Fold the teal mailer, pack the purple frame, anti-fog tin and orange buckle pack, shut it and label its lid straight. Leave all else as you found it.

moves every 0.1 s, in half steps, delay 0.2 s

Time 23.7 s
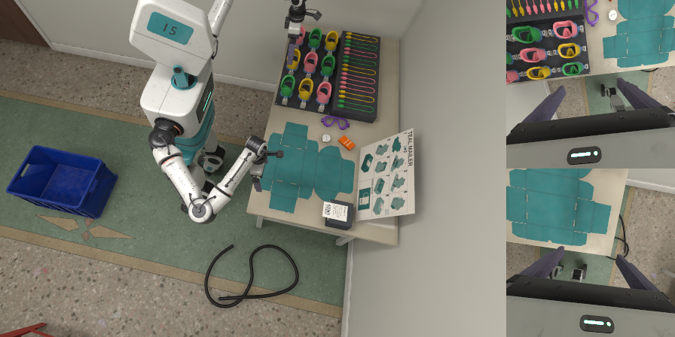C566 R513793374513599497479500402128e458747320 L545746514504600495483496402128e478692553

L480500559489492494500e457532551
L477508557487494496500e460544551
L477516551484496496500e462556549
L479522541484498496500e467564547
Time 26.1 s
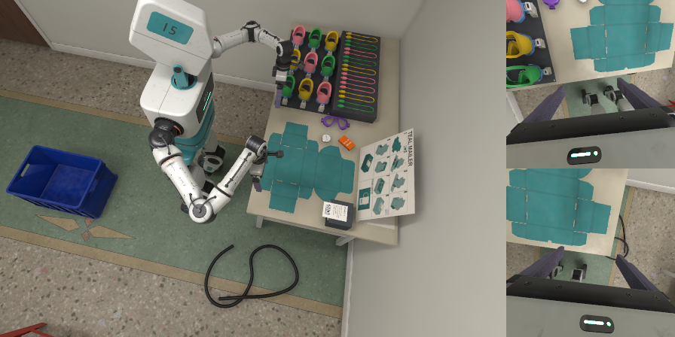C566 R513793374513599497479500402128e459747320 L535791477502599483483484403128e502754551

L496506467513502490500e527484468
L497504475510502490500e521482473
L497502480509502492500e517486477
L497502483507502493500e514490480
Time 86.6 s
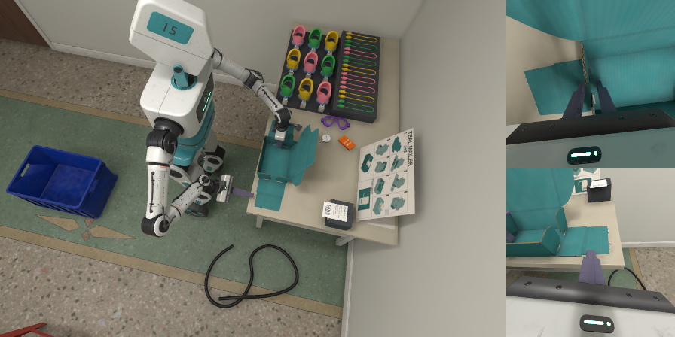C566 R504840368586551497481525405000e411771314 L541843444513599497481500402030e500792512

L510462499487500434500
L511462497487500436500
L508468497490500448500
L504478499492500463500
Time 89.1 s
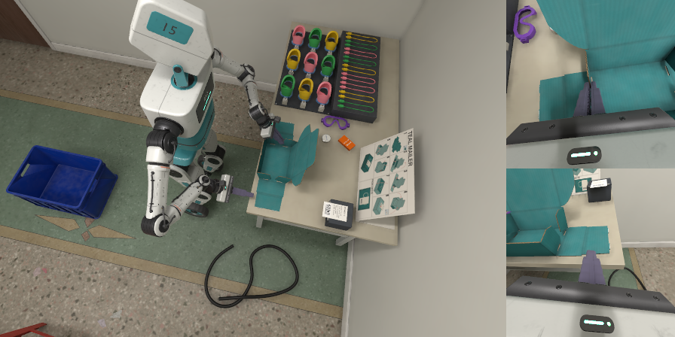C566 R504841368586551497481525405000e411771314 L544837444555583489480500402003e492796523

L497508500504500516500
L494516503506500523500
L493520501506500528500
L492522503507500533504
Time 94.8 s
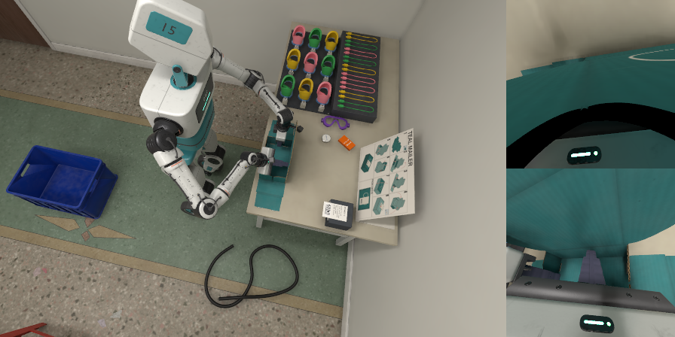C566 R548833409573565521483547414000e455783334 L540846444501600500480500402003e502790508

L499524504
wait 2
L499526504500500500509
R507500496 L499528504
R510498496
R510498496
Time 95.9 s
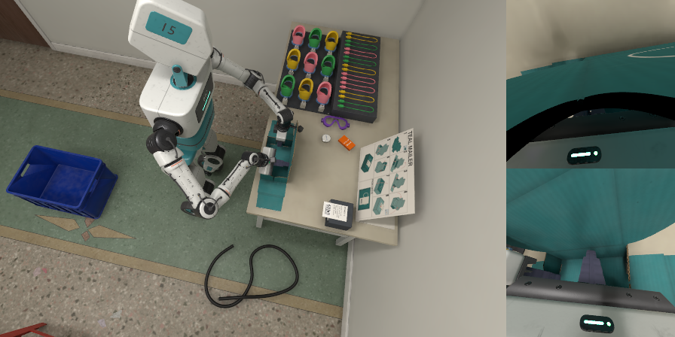C566 R549832409573565521483547414000e456783334 L541846444501600499481500402003e502790508

hold
hold
R496496493 L497514506501500501505
R482488487 L497500506501500501527
R459476470 L497498506
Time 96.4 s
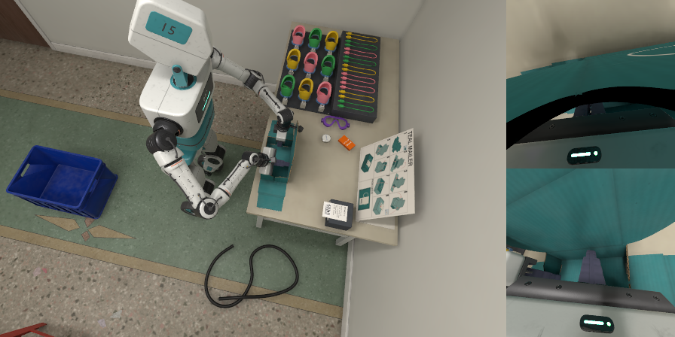C566 R549832408573565521483547414000e455782333 L541846444501600499481500402003e502790508

R441462452e452466446 L499496501499500499500
R431456436e435452435 L504492499496500482500
R425458428499500499500e421446435 L510488499493500462500
R418478423489504491500 L511484497490498445500
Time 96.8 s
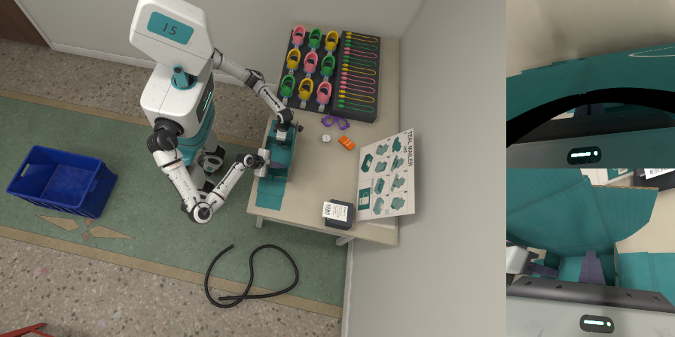C566 R539825400573565521482547414000e445776322 L541845445502600499481500402013e501791510

R415500421477506483500 L513478496489498435500
R417518419469508477500 L511478494489498443500
R421532423466510474500 L510486496492500460500
R432556438476508479500 L507494499496500479500
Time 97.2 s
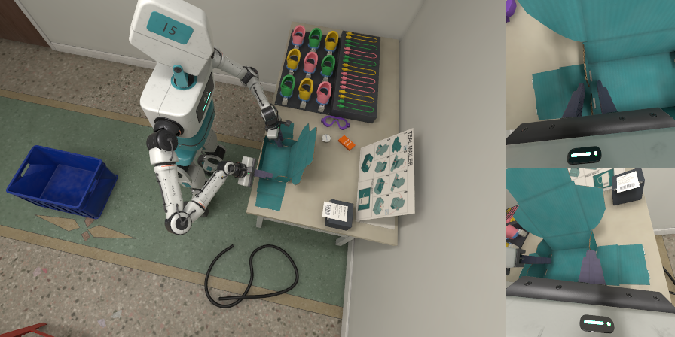C566 R521822383579560511483538409000e424770313 L543841444543590492482500402030e494795521

R446576449486504489500e453498498
R463572463
R477552477 L500502500500500500500
R489530489
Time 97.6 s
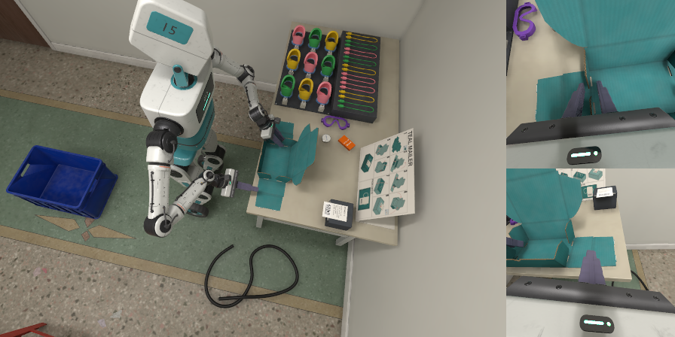C566 R507835370586551499483526405000e413769313 L544839444555583490482500402030e492796523

R496514496
hold
hold
hold
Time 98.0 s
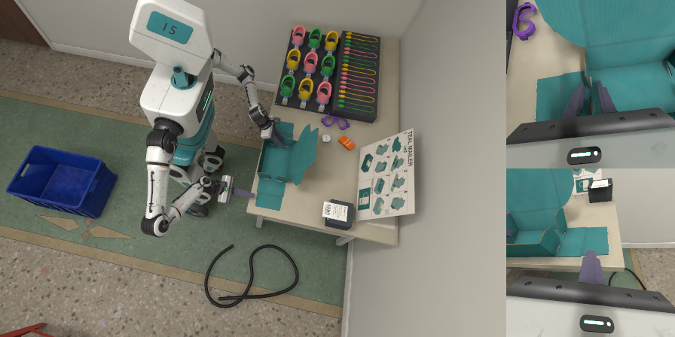C566 R505841368586551498483526405000e411770313 L544840444555583490482499402030e492796523

hold
hold
hold
R499500501
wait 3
L497504503503502514493
L492508506504502524500
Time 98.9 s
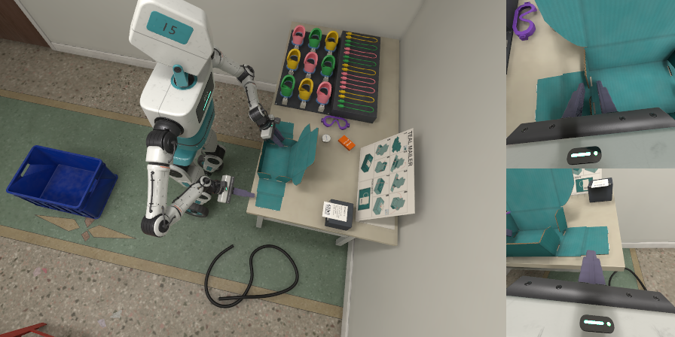C566 R505841368586551498483526405000e412770313 L544840444555583490482500402030e492796523

R500500500 L494506503503502517500
hold
L500500500501500501493
hold
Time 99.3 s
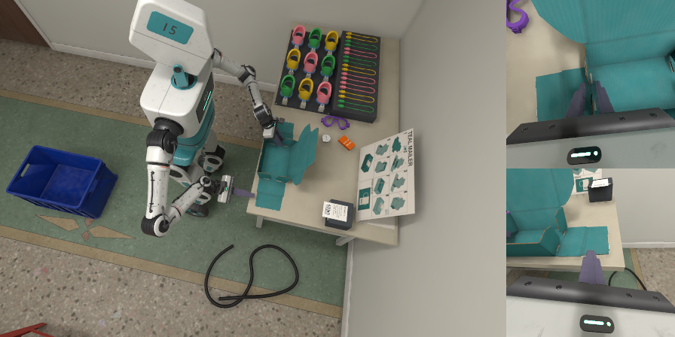C566 R505841368586551498483526405000e411770313 L543841444545589491481500402023e494795522

L500500500500500500494
hold
L499500501500500500497
hold
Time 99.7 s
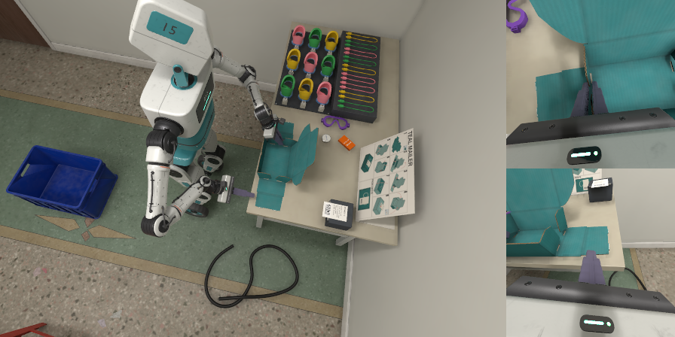C566 R505841368586551498483526405000e411770313 L543841444545589491481500402010e494795521

L500500500500500500497
hold
hold
hold
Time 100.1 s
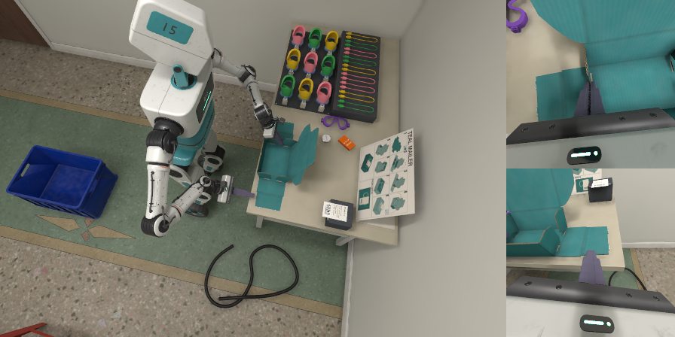C566 R505841368586551498483526405000e411770313 L543841445545589491481500402002e494795522

L500504500501500507500
L497506500503500517504
L496514501504500524500
L493518501506500528500
L493518501507500533500
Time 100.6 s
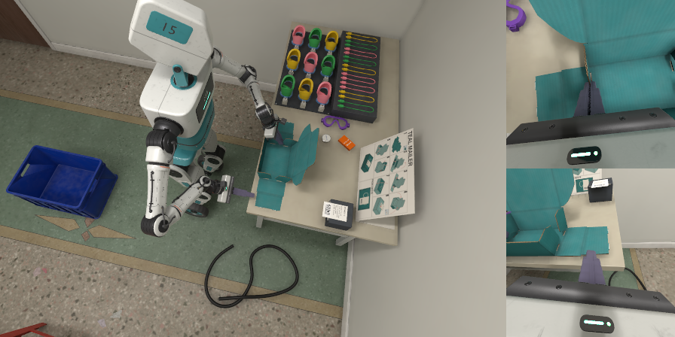C566 R505840368586551498483526405000e411770313 L543841444538592492481500402003e496794519

L494516503506500534500
L494518503506500534500
L493518501506500531500
L493516501506500525500
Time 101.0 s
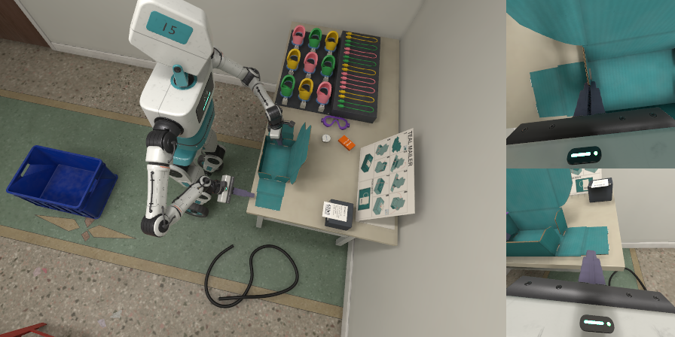C566 R505841368586551498483526405000e411770313 L542843445517598496481500402003e500792513

L494516503504500521500
L496522501
L499526501
L499526501
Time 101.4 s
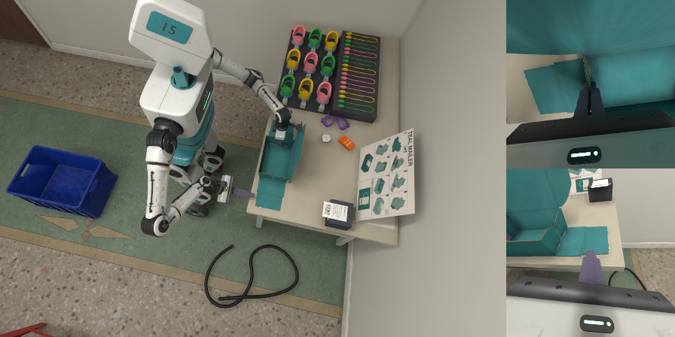C566 R505840368586551498483526405000e411770313 L541845445502600499481500402003e502790508

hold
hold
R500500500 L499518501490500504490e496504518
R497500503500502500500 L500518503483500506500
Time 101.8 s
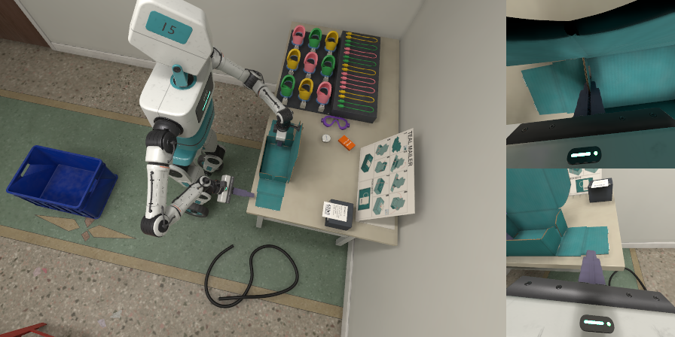C566 R505840368586551498483526405000e412770313 L541846445501600500481500402003e502790508

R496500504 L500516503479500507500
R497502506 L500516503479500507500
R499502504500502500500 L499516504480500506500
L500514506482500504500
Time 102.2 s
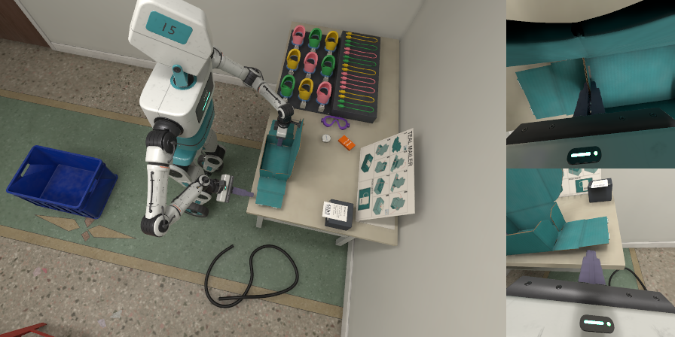C566 R504840369586551498482526405000e411771314 L541846444498599485481485403005e499792515

R518502499500502497500 L499514504487500504500
R541504493499502493500
R564506487499502490500
R575506485499502490500
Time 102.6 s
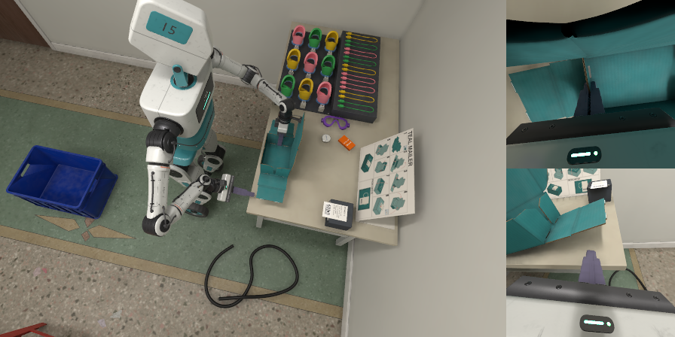C566 R508841369587548496481526405000e413774315 L541845445496597476481476405002e497793519

R565504489497502492500e532522513
R545502492499502493500 L500516503501500501500
R524502496 L500516503508500500500
L499518501517500497500
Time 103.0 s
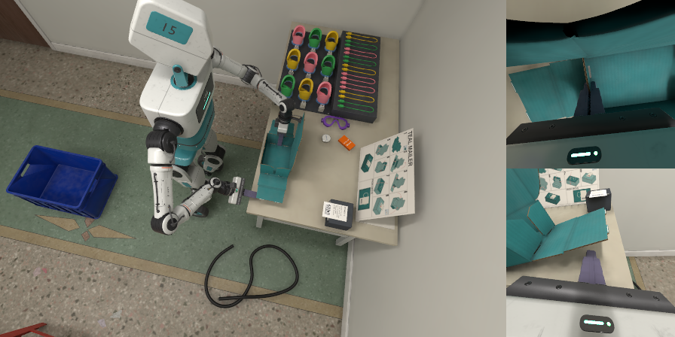C566 R521842366590542494482526405000e419779318 L541845445496597476481476405002e497793519

L499518501520500497500
R501498501 L499518501520500497500
R503484508507500499500 L499520501520500497500
R506470517516500499500 L500520503520500497500
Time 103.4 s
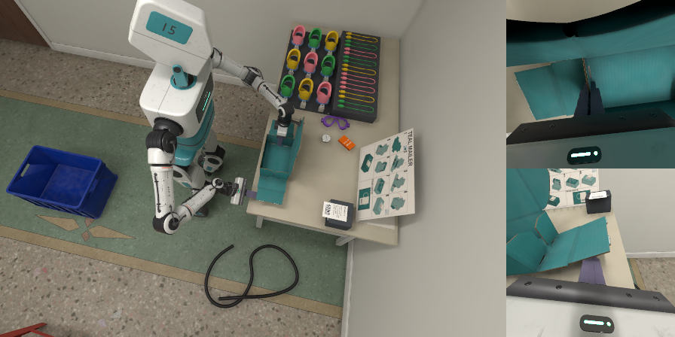C566 R522842366591542494482526405000e419779318 L541846445499599490481490402002e500791513

R506460525523500500500 L499520504516500499500
R508456531527498501500
R511458540530496504500
R511464542527492510509
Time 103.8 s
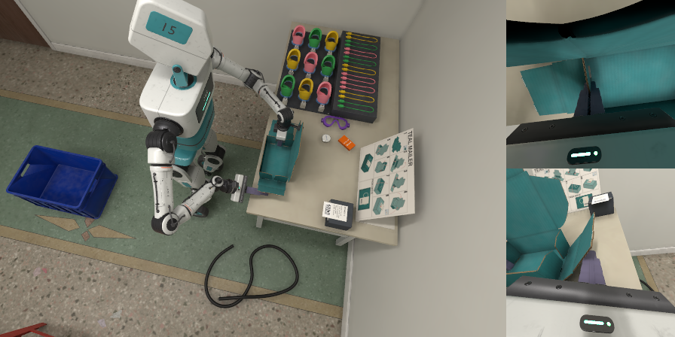C566 R523834371591542501482541410000e419776316 L541846445500600498480499402002e502790509

R510476530517486523500
R507484518508482534517
R506486514506480537500e538436479
R504488513503480537540
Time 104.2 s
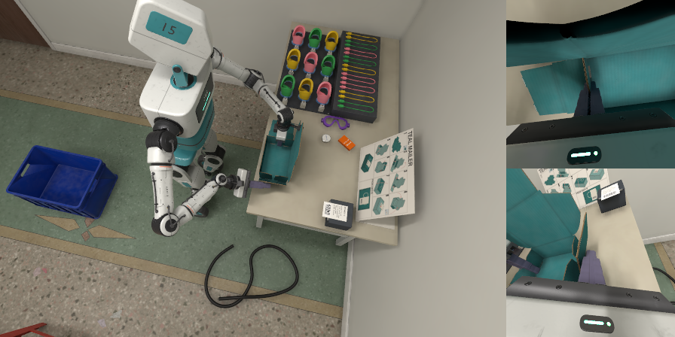C566 R525827378583554515483550415000e422768313 L541846445500600499480499402002e502790509

R504490513503480537529
R504494516504478538500e550450496
R506498517507478538522e557454503
R510504521508478540500e561470510
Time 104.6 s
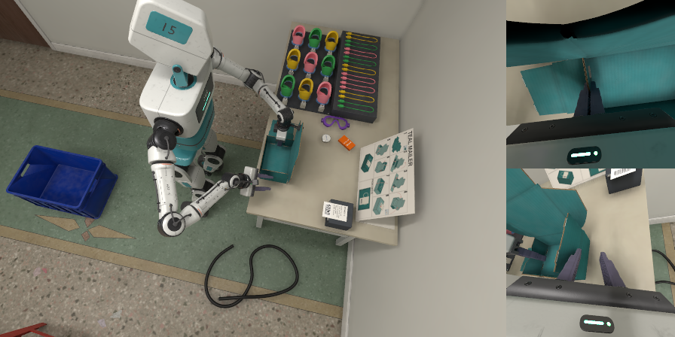C566 R525825380561574528483547413046e432756310 L541846445500600499480499402002e502790509

R511512525513478541500e568486520
R510520530513478541500
R511516534511482534500
R510508541504490521500
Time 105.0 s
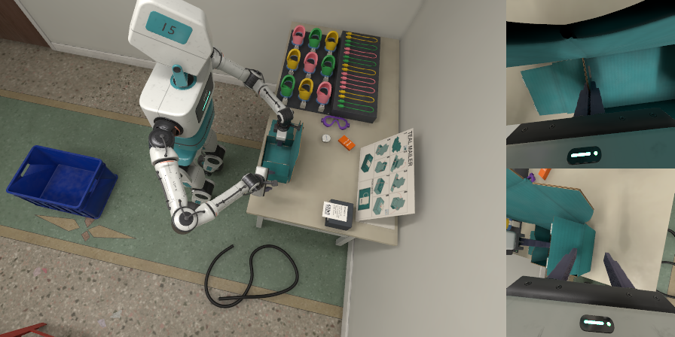C566 R527827384532585542483548414067e446752314 L541846445501600499481499402002e502790509

R508504542497496511500
R507504541494498508503
R507508538493498507500
R504512533490498507500
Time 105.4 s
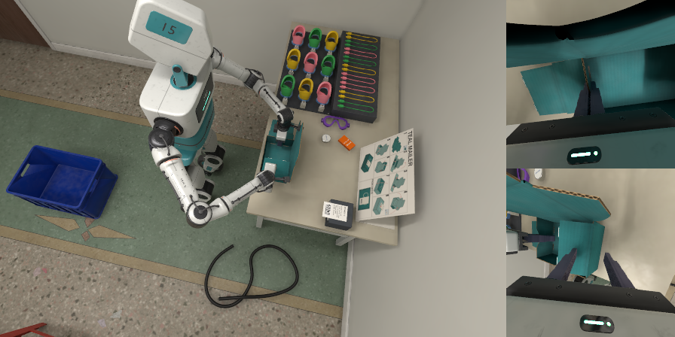C566 R529827392519588544483547413067e457753320 L541846445501600500481500402002e502790509

R503518523487498507497
R503524514486500506500
R503528506482500504489
R501530499479500504500e531494526
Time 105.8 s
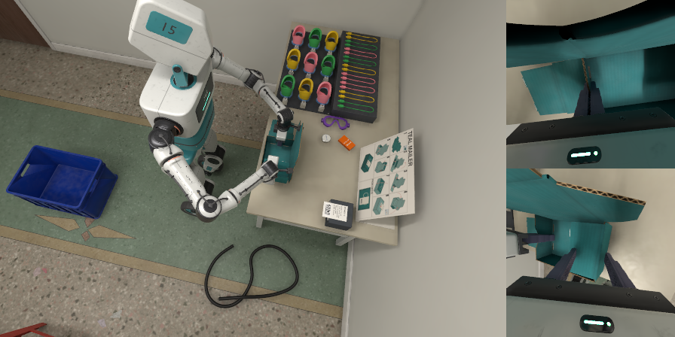C566 R530830398515592536483538409064e464753325 L541846445501600500481500402002e502790509

R501534501479500504491e535490530
R500532497477502506500e535492533
R500534500476500504490e534502537
R500534497475500506490
